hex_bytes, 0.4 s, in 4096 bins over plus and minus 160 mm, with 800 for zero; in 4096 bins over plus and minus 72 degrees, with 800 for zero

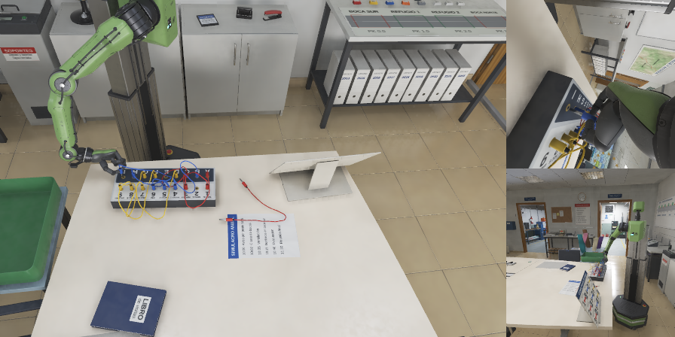R -458 1247 967, 75 44 -49, 51 10 86, 2, tips 19 34 106, 19 57 109, 6 45 62, -10 44 55. Base. Camera 1358, 6 77 63, 100 -8 0

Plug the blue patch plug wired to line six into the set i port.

83480F81D80982C7CDFFF800800800800800800800800800800800800800800800
